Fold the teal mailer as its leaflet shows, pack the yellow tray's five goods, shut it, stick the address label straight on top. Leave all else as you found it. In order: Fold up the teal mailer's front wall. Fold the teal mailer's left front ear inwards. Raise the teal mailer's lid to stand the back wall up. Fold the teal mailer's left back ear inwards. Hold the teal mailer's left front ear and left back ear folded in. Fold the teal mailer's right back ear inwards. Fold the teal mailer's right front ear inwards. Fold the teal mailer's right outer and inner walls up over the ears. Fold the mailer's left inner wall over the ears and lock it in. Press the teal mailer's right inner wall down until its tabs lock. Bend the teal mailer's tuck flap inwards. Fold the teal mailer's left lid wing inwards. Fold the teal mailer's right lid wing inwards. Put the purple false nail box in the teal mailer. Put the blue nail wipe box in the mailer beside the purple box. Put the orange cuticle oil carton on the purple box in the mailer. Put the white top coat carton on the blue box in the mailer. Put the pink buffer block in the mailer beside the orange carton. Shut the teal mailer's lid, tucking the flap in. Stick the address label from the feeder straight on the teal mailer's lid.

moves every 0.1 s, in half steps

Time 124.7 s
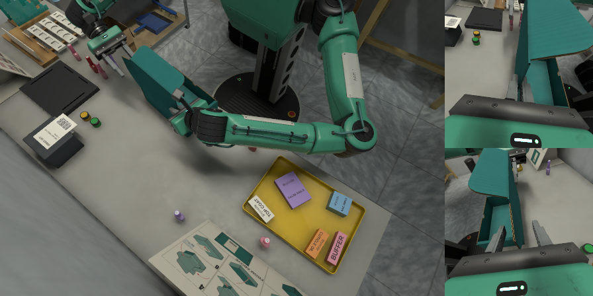C563 R422653398563553443431503427055e394650519 L460660363443553563573499568006e583645331

R431508561498500502500
R445508535498498502500
R450516489e498500480
R455522451
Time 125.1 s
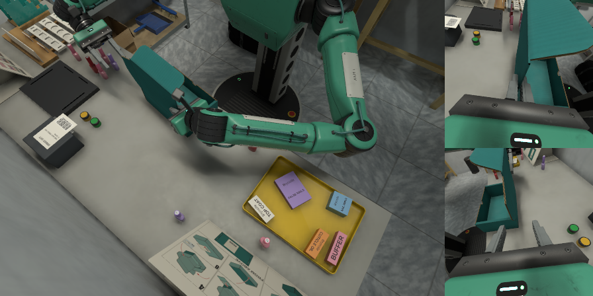C563 R408655405562553442432501427055e394649525 L460660363443553563573499568006e583645331

R477520440
R501514444
R525506452
R543500463
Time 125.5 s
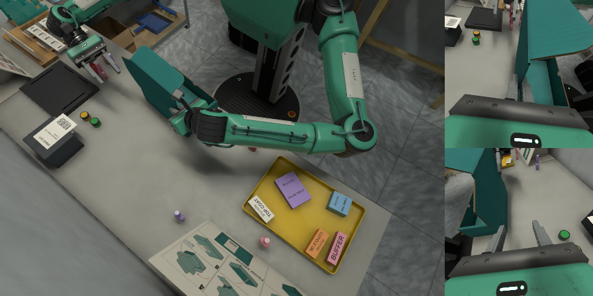C563 R407659393563553443432501427055e394651513 L460660363443553563573499568006e583645331

R552498495
R554498527
R557498539
R566496531
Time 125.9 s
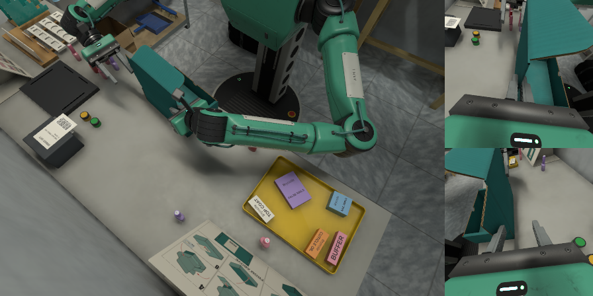C563 R418659396562553442431501427055e394652518 L460660364443553563574499567006e583645331

R570498503
R568498475500496500500
R555498459500492500500 L498498502500494500500
R539498459500490498460
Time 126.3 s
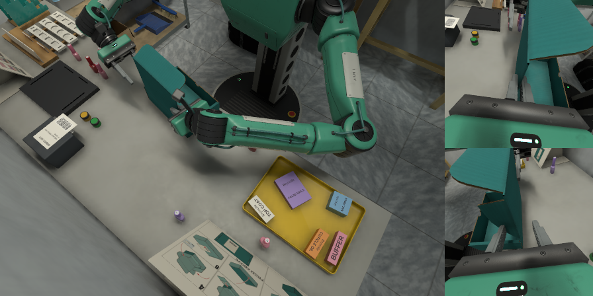C563 R431659393563554444434501425055e395653514 L460660363444553564574499567006e583645331

R522502474500494498460
R508504490500500500460
R500502500498502500468
hold
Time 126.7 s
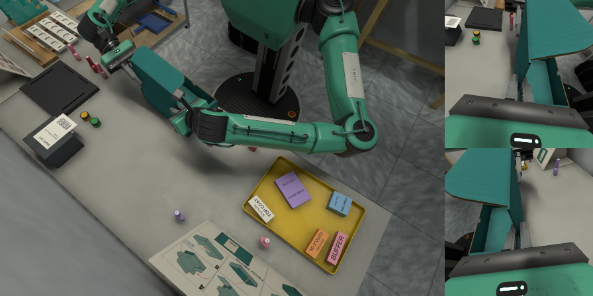C563 R433659389565553445435501424006e395654510 L460660363443553563573499568006e583645331

hold
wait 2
L500498500500500500514
hold
hold
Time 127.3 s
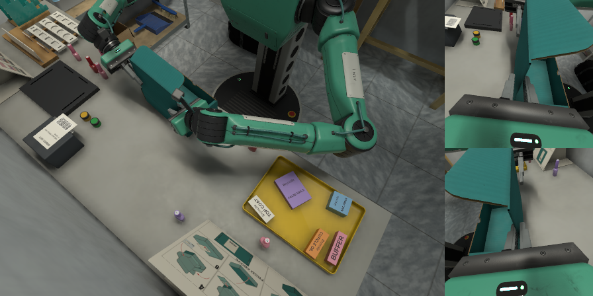C563 R433659389565553445435501424006e395654510 L460660363443553563573499568020e583645331

hold
L512496496500496500540
L530494484500490500540
L551492463500486500525
